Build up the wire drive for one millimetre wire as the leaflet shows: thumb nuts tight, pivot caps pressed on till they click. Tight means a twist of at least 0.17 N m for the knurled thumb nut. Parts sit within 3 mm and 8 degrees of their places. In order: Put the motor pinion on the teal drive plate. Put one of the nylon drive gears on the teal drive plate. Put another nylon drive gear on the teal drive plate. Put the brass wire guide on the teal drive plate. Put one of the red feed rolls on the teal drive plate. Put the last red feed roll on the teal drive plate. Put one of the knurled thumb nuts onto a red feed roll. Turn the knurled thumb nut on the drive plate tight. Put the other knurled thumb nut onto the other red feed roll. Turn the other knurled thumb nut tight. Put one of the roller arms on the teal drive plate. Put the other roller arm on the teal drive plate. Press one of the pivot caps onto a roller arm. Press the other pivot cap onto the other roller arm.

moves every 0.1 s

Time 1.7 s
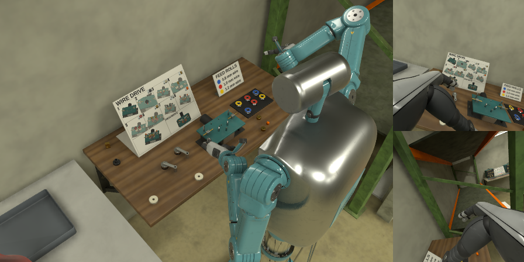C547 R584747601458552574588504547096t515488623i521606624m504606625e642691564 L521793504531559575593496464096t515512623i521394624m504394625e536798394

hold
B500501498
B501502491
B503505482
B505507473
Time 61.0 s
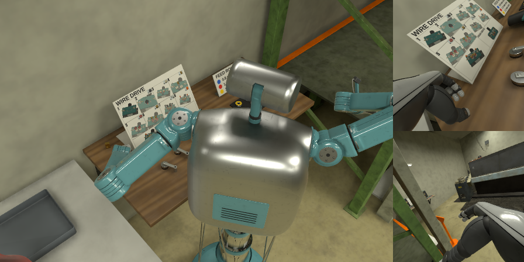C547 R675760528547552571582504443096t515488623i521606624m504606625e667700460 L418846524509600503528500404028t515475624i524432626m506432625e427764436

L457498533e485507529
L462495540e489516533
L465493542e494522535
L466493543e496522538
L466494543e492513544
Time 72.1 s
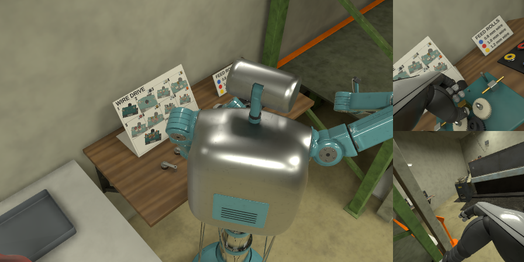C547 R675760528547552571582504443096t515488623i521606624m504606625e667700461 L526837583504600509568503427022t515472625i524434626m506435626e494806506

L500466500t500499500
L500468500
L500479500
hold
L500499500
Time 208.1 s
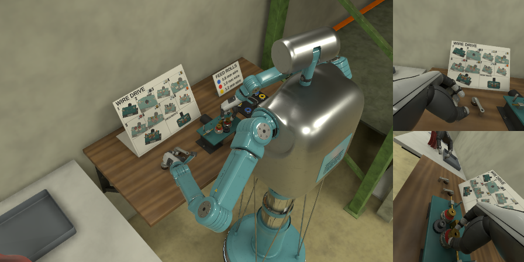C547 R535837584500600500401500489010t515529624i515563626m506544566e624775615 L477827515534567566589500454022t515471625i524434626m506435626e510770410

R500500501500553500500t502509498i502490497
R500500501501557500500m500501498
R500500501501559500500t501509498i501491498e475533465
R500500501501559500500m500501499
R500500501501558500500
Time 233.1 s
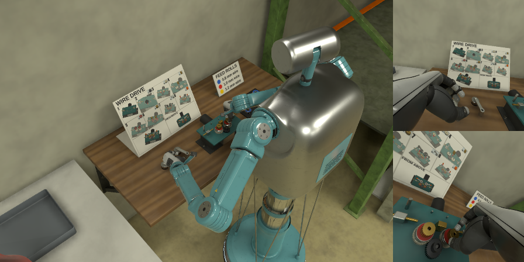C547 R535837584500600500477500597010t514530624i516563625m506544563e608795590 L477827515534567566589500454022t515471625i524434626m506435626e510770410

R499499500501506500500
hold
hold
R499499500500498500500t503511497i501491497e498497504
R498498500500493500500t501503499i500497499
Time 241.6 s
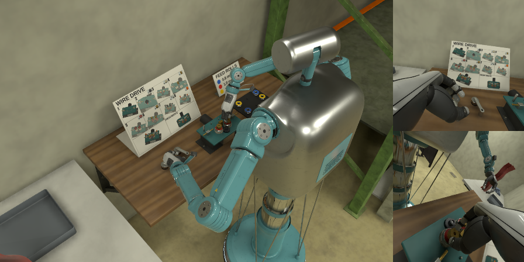C547 R534837585500600501443501418009t514531624i516564625m506544570e611768615 L477826515534567566589500454022t515471625i524434626m506435626e510769410

R500500500500544501500m500500497
R500500500500541501500t503514496m500500497e523501505
R500500499499540501500
R500501499499542501500m500500497
R500500499500544501500
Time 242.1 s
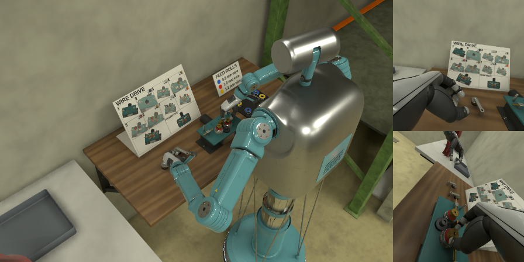C547 R535837584500600501402500478009t514530624i516564625m506544566e622770617 L477827515534567566589500454022t515471625i524434626m506435626e510770410

R500500500500547501500t504514496m500500497
R499500500500553501500
R499500500500558501500
R499500500500560501500m500501498e474535464
R499500500501560500500
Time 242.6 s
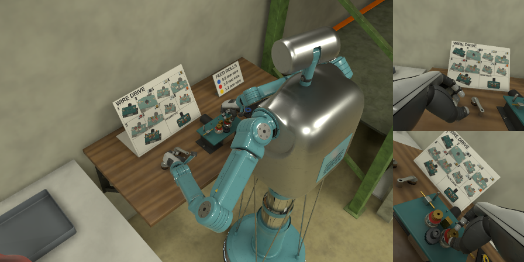C547 R535837585499600500428500569010t514530624i516563625m506544563e620789604 L477826515534567566589500454022t515471625i524434626m506435626e510770410

R498500500501560500500
R499500499501553500500e462517460
R500500499501532499500
Rt505516495i502488496
hold
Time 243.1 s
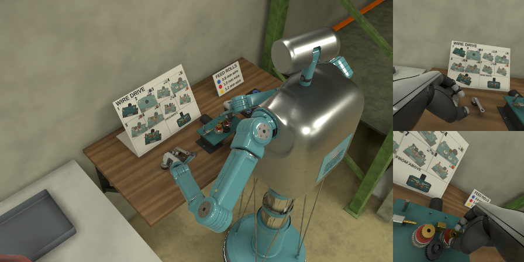C547 R535837584499600501479499598010t514529624i516563625m506545562e607796589 L477827515534567566589500454022t515471625i524434626m506435626e510770410

hold
R499499500499498499500t504514496i501489496
R498498500499493499500t502506499i501495499
R498498500499474499500t500499500i500499500
R498497500499453499500t500499500i501501500
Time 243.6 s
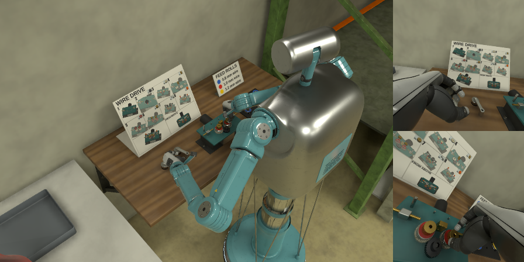C547 R534836584500600500456500590011t515528624i516564625m506545562e610795592 L477827515534567566589500454022t515471625i524434626m506435626e510770410

R500498500500442499500t499498500i500502500e537476543
R502500500500439499500t499498500i500503500
R502501500499439499500t500497500i500503500
R501501500499440499500e519462533
R501500500499445500500i500502500m500499505
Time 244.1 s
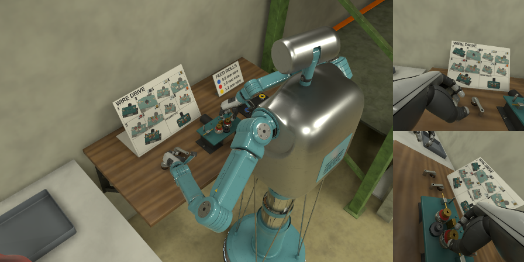C547 R534836584501600501400501505016t514525624i516567625m506545562e624780611 L477827515534567566589500454022t515471625i524434626m506435626e510770410

R500500501498451500500i499502500m500498507
R500500502498455500500m500499509
R499499502499458500500
R499499502500460500500m500500502
R499499501499458500500m500500502
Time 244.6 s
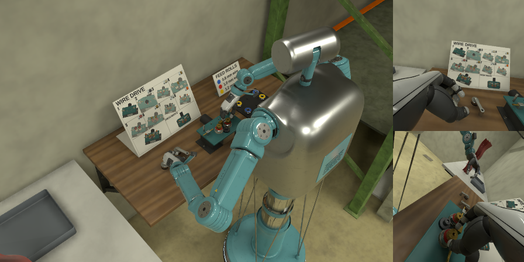C547 R535836585501600501425501434017t514525624i515569625m506543571e618766618 L477827515534567566589500454022t515471625i524434626m506435626e510770410

R500500500499453499500m500500502
R499500499499449500500
R499501499499445500500m500501502
R500501499500446500500
R500500500500464500500
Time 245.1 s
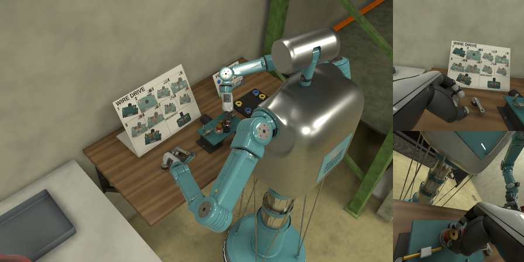C547 R534836584499600499506499400017t514525624i515569625m507543574e598768609 L477827515534567566589500454022t515471625i524434626m506435626e510770410

R500500500500485499500
R501501501501497499500
hold
hold
hold
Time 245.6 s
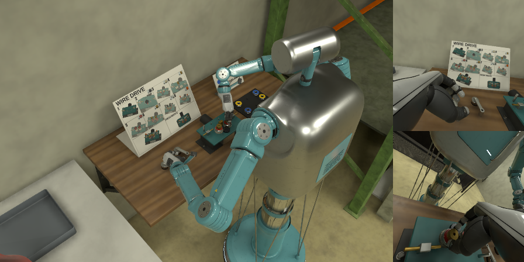C547 R534837584500600500512500401017t514525624i515569625m507544574e594767607 L477827515534567566589500454022t515471625i524434626m506435626e510770410

Rt501502500i500498500
R500500500501501500500t501505500i500496500
R500500500501504500500
R500500500500510500500t500504500i500496500e509498507
R500500500500528500500t500501500i500499500
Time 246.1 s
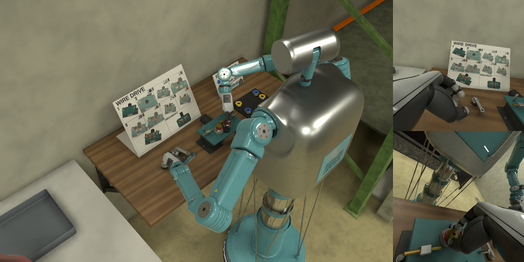C547 R534837584501600501501501400011t515529624i515566625m507544574e596767608 L477827515534567566589500454022t515471625i524434626m506435626e510770410

R500500501500546501500t501507498i501493498m500500498
R501500501500552501500t502513496i502488496m500500497
R501500500500550501500t502514496i502486496e540495516
R501500500500546501500t502514496i502486496m500500497
R501500499499542501500m500500497e526498507
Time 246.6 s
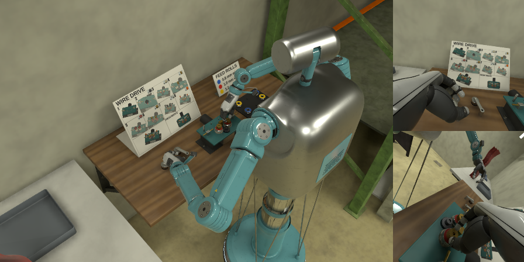C547 R534836585501600502424502435008t514531624i516564625m507544571e615766618 L477827515534567566589500454022t515471625i524434626m506435626e510770410

R501501499499540501500m500500497
R501501499499540500500t503513496m500500497
R500501499500541500500
R500501499500543501500t504513496m500500497
R500501499501549501500
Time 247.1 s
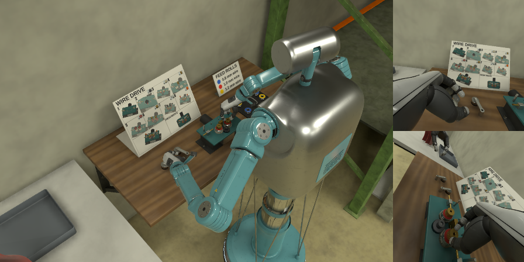C547 R535836584501600500400501503008t513531623i516564625m507544566e624774615 L477827515534567566589500454022t515471625i524434626m506435626e510770410

R499501499501555501500t505513496m500500497
R499500500501559501500
R499500500501560501500
R499501500501560500500t505513497i501489497m500501498e463528459
R500503499501560499500t501505499i500496499m500501499
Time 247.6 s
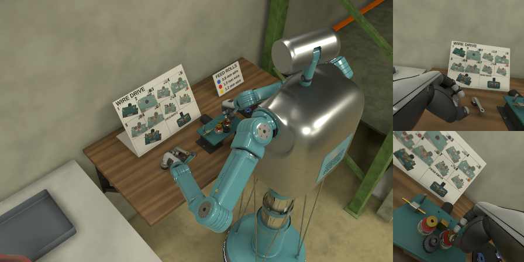C547 R534836585500600500453500588002t515535623i516558623m507544563e614792598 L477826515534567566589500454022t515471625i524434626m506435626e510770410

R500503499501543499500t500506499i500496499m500501500
R500503499501520499500t501507498i501495498m500500501
R501503499t502507498i501494498
Rt502505499i501495499
Rt502504499i500496499m500500499
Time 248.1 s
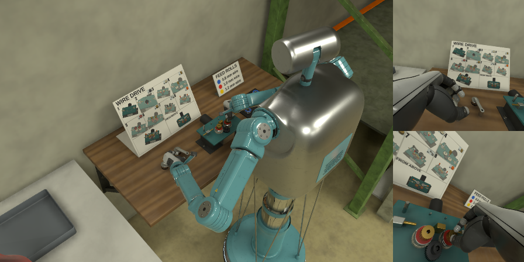C547 R534836584500600501479499598001t514536623i516559624m507545564e606796589 L477827515534567566589500454022t515471625i524434626m506435626e510770410

Ri500497499
R501504500499498499500t502499500i500501500m500500502
R502503500499492499500t501492501i499507501m500499507
R501503500499476499500t501489502i499510502e517493519
R501503499500466499500t500487502i499511502m499499508
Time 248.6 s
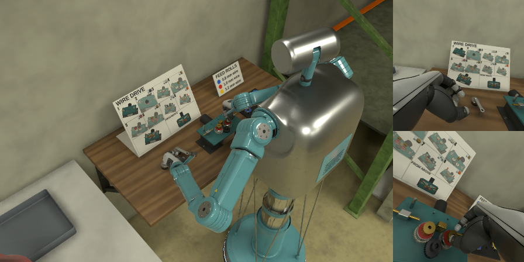C547 R534836585500600500458500591007t516533623i515566625m507544569e609794593 L477827515534567566589500454022t515471625i524434626m506435626e510770410

R502504499500476499500t499487502
Rt499489501i500502500
Rt500498500m500500502
R500500500t500502500
hold
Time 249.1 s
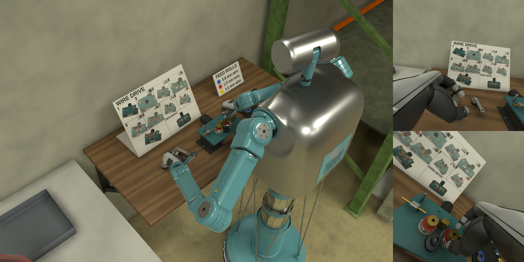C547 R535837584500600500446500584019t515523625i515570626m506543574e614793597 L477827515534567566589500454022t515471625i524434626m506435626e510770410

hold
hold
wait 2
R500500501500489500500
R500500501500476500500
R500500501500464500500e522481526
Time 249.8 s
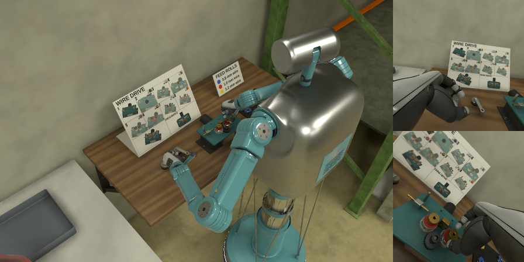C547 R535837584501600500438500578018t515524625i515570626m506543574e617791600 L477827515534567566589500454022t515471625i524434626m506435626e510770410

R500501501499460500500
R500503501499472501500
R500505500
R500504499
R500502500500500500500
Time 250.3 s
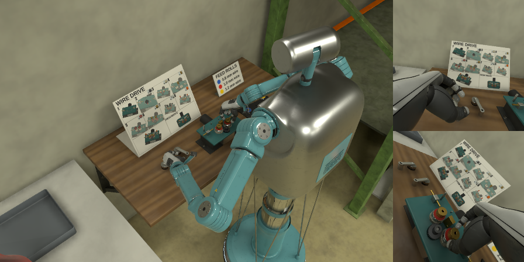C547 R535838584500600500410500544018t515524625i515570626m506543574e623785607 L477827515534567566589500454022t515471625i524434626m506435626e510769410

hold
hold
hold
R500499499t500506500i500495500
hold
Rt500506500i500495500
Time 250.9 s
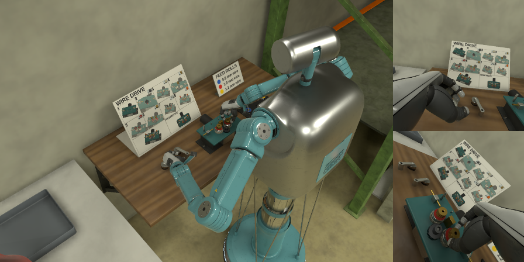C547 R535838584500600500410500544013t515528625i515567626m506543574e623785607 L477827515534567566589500454022t515471625i524434626m506435626e510769410

R500500500500501500500t500505500i500494500
R500500500500503500500t500506498i500494498
R500500500500507500500t502518494i503482494m500500498
R500500499500519500500t503530488i505472488m500500497
R500500499500531500500t504533486i506469486e482515482
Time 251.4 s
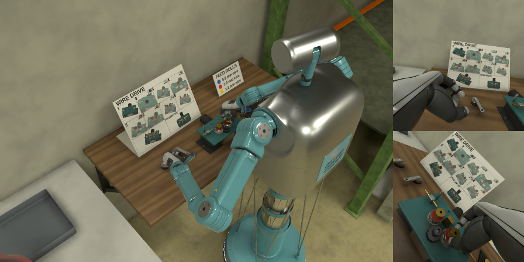C547 R535838584500600499420500560008t514531624i516564625m506543572e621788604 L477827515534567566589500454022t515471625i524434626m506435626e510769410

R499500500500537500500i505468485m500500497
R499500500501538500500m500500497
R500499500501538499500i506469486m500500497
R500499500500536499500t507532486m500500497
R500500500500523500500
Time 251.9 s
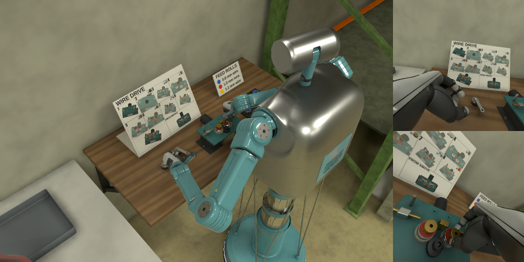C547 R534838584500600499473501596008t512531624i516563625m506543568e609796591 L477827515534567566589500454022t515471625i524434626m506435626e510770410

R501500500501509500500m500500497
hold
Rt507532486m500500497
hold
R500499500500503500500
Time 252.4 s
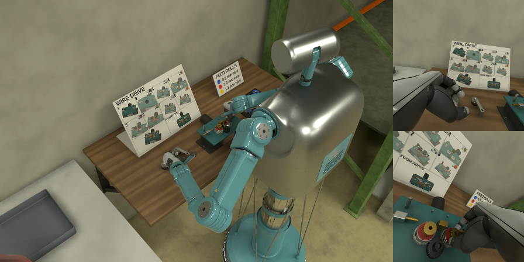C547 R535838584500600500476500597008t514531624i515563625m506543564e608796589 L477827515534567566589500454022t515471625i524434626m506435626e510770410

R500499500500508500500m500501499e493499497
R500500500500513500500
R500500500500514500500
R500500500500514500500
R499499499500514500500e489499492
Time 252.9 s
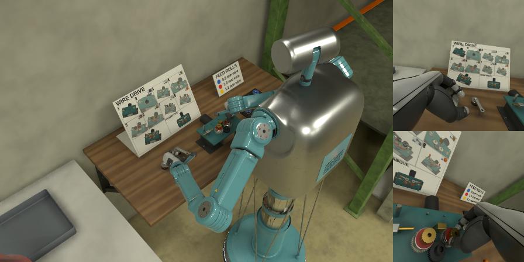C547 R535838584500600500498500600008t514531624i515563625m506544563e604797585 L477827515534567566589500454022t515471625i524434626m506435626e510770410

R497499497499513501500e479478517
R499500500500510500500e478467530
R501500501500506499500
R501499501
hold
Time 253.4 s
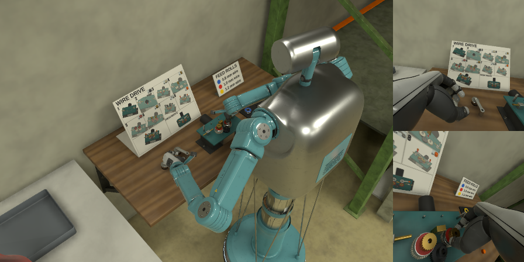C547 R535838584500600500511500599008t514531624i515564625m506544563e597789591 L477827515534567566589500454022t515471625i524434626m506435626e510770410

hold
hold
Rt507530487i506471487m500501499
Rt503515495i502485495
Rt500499500i500500501m500499500
Ri500501500m500499501
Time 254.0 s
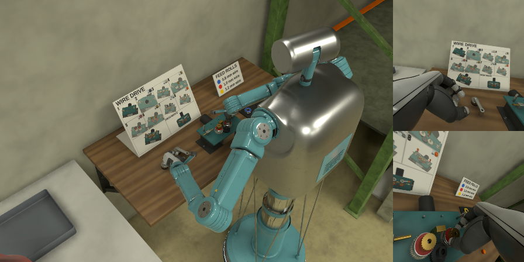C547 R535838584500600500511500599010t514530624i515564626m507545563e597789591 L477827515534567566589500454022t515471625i524434626m506435626e510770410

Rt500499500i500502500
Rt500499499i500502499
Rt500498500i500503500
Rt501494500i500506500m500500502
Ri500504500m500500506
Rt501497500i500502500m500499507
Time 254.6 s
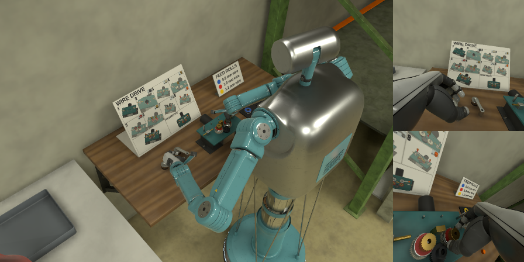C547 R535838584500600500511500599020t514523624i515571625m507544567e597789591 L477827515534567566589500454022t515471625i524434626m506435626e510770410

Rm500499507
Rm500500502
Rm500500502
Rm500500502
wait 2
R500500500500489500500i500498500m500501501
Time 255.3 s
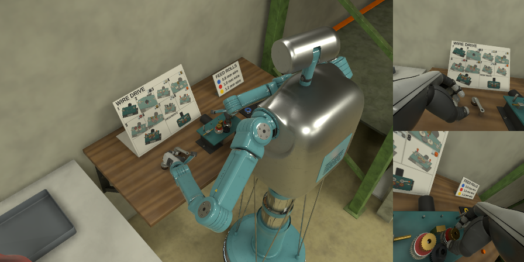C547 R535838584500600500511500599019t515523624i515571626m507543573e597789591 L477827515534567566589500454022t515471625i524434626m506435626e510770410

R500500500500476500500t501504500i501494499m500501500e512492519
R500500500500465500500t501501500i500499500m500501501
R500500500500458500500
R500500500500454500500e529480532
R500500500499453500500
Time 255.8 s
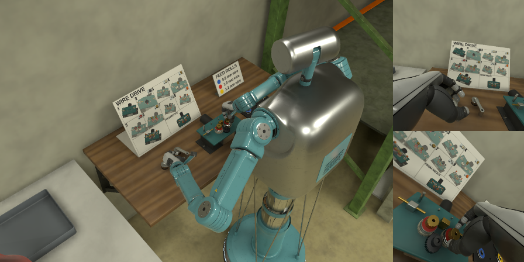C547 R534838584501600501443500582018t515524624i515569626m507544574e607782604 L477826515534567566589500454022t515471625i524434626m506435626e510769410

R501500500499453500500
R501500500499456501500e525476525
R500499500499471501500
hold
R499500500
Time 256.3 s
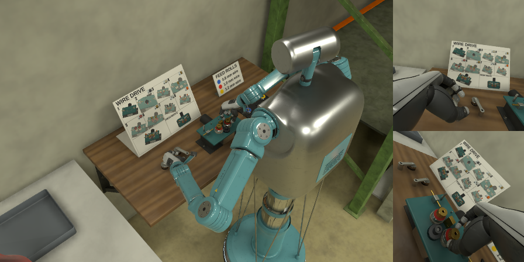C547 R535838584500600500410500544018t515524624i515569626m507544574e616773614 L477827515534567566589500454022t515471625i524434626m506435626e510770410

hold
hold
Rt500504500i500494500
R500501501
Ri500494500
R501501500500501500500t499504500i500496500
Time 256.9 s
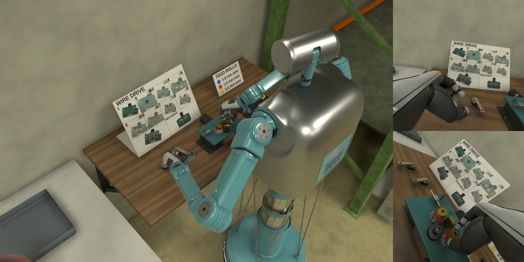C547 R534838584500600500410500544013t516527624i515565626m507544574e616773614 L477827515534567566589500454022t515471625i524434626m506435626e510770410

R501500500500503500500t500505499i501493498
R500500500500507499500t501517495i503481493m500500497
R500500500500519499500t503527489i506470486
R500500500500530500500t503530487i506468485m500500497
R501500500500536500500t504531487i506468485m500500497e480518480
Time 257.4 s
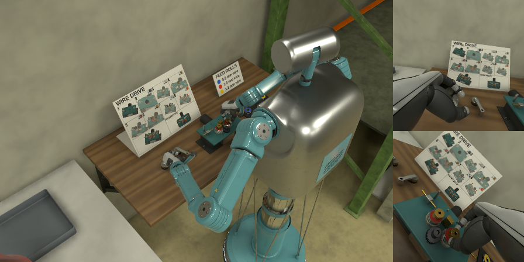C547 R535838585500600499424501565009t514530624i515562625m507544571e613778610 L477827515534567566589500454022t515471625i524434626m506435626e510770410

R501500500501538500500m500500497
R500500500501538500500m500500497
R500500500501536500500m500500497
R501500499500523499500e484508485
R501500499500509499500t509528489i504472488m500500497
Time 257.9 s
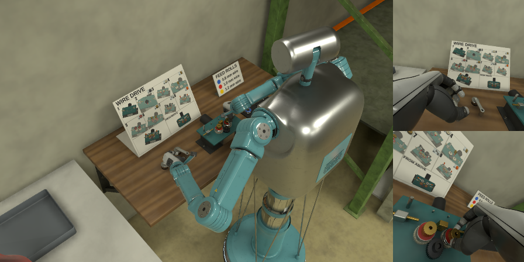C547 R534838584500600499475501597008t510530623i517562625m507544567e603785599 L477827515534567566589500454022t515471625i524434626m506435626e510770410

Rt510529488i504471486m500500497
Rt511531487i505469485
R501500500m500501498
R501500500500502500500m500501498
R501500500500508500500
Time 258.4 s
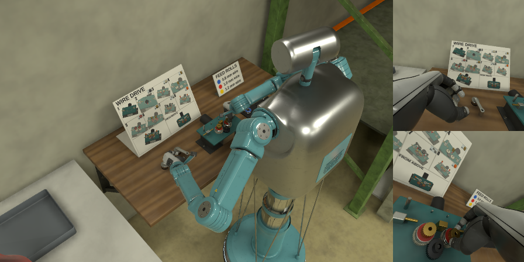C547 R535838585500600500477500597009t513530624i516562625m507545564e602785599 L477827515534567566589500454022t515471625i524434626m506435626e510770410

R501500500500517500500
R500500500500526500500t509531487i506470486
R500500499500524500500
R500500499500513500500
hold
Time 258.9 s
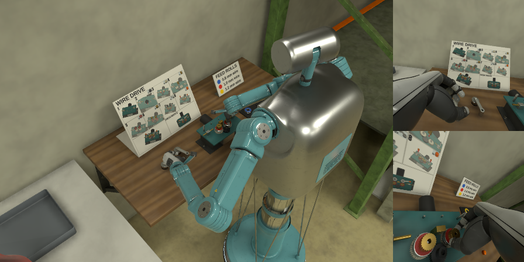C547 R535838585500600499511500599009t513530624i515562625m507545563e597789592 L477827515534567566589500454022t515471625i524434626m506435626e510770410

hold
Rt511532486
Rt508524491i504477491
Rt503508498i501492498
Rt500499500i500501500
Rt500499500i500501500
Rt500498500i500501500
